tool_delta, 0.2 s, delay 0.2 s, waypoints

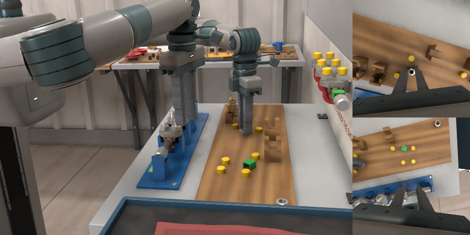R 3 318 920, -1 100 0, -54 0 -84, 35. L 180 432 1118, 0 100 0, 22 0 -98, 23. Camera 447, -2 33 95, 100 6 0

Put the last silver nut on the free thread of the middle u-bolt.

R578523511500501497503 L500500491500500500477
